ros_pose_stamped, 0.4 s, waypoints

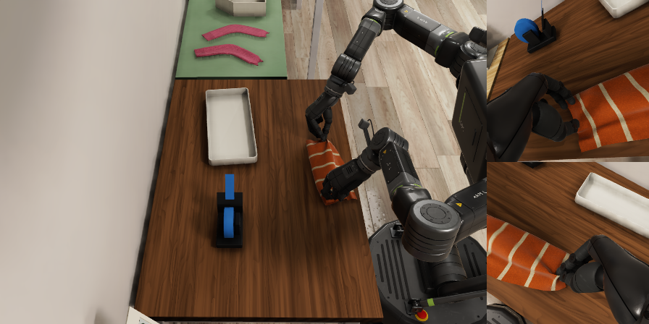R 476 -122 35, -23 30 -93, 97 20 -17, 0, tips 16 43 124, 25 47 125, 6 48 125, -10 43 56, -22 42 51. L 450 106 37, -1 -11 -99, -95 -30 4, 25, tips 15 -27 124, 24 -67 126, 6 -67 124, -10 -40 66, -22 -39 59. Base. Camera 664 954 1078, 4 -68 -74, -100 -5 -1
right_pose: {position: {x: 0.4762, y: -0.1215, z: 0.0348}, orientation: {x: -0.633, y: -0.750, z: -0.043, w: 0.188}}
right_gripper: {position: 0.0000}
right_thumb: {thumb_x: 0.0156, thumb_y: 0.0427, thumb_z: 0.1242}
right_index: {index_x: 0.0249, index_y: 0.0473, index_z: 0.1248}
right_middle: {middle_x: 0.0058, middle_y: 0.0475, middle_z: 0.1253}
right_ring: {ring_x: -0.0100, ring_y: 0.0432, ring_z: 0.0560}
right_little: {little_x: -0.0221, little_y: 0.0421, little_z: 0.0508}
left_pose: {position: {x: 0.4499, y: 0.1056, z: 0.0369}, orientation: {x: 0.807, y: -0.588, z: 0.030, w: 0.048}}
left_gripper: {position: 0.0250}
left_thumb: {thumb_x: 0.0151, thumb_y: -0.0267, thumb_z: 0.1243}
left_index: {index_x: 0.0243, index_y: -0.0667, index_z: 0.1257}
left_middle: {middle_x: 0.0057, middle_y: -0.0667, middle_z: 0.1243}
left_ring: {ring_x: -0.0100, ring_y: -0.0400, ring_z: 0.0656}
left_little: {little_x: -0.0216, little_y: -0.0393, little_z: 0.0585}
base: {forward: 0.0000, left: 0.0000, turn_left: 0.000}

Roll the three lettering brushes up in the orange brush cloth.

right_pose: {position: {x: 0.4759, y: -0.1220, z: 0.0348}, orientation: {x: -0.633, y: -0.750, z: -0.044, w: 0.188}}
right_thumb: {thumb_x: 0.0221, thumb_y: 0.0852, thumb_z: 0.0966}
right_index: {index_x: 0.0156, index_y: 0.0266, index_z: 0.1135}
right_middle: {middle_x: 0.0033, middle_y: 0.0264, middle_z: 0.1102}
right_ring: {ring_x: -0.0102, ring_y: 0.0427, ring_z: 0.0556}
right_little: {little_x: -0.0217, little_y: 0.0421, little_z: 0.0509}
left_pose: {position: {x: 0.4484, y: 0.1062, z: 0.0244}, orientation: {x: 0.822, y: -0.567, z: 0.036, w: 0.026}}
left_gripper: {position: 0.0248}
left_thumb: {thumb_x: 0.0151, thumb_y: -0.0269, thumb_z: 0.1243}
left_index: {index_x: 0.0233, index_y: -0.0667, index_z: 0.1257}
left_middle: {middle_x: 0.0064, middle_y: -0.0665, middle_z: 0.1251}
left_ring: {ring_x: -0.0100, ring_y: -0.0400, ring_z: 0.0657}
left_little: {little_x: -0.0212, little_y: -0.0393, little_z: 0.0599}
base: {forward: 0.0002, left: 0.0002, turn_left: 0.000}
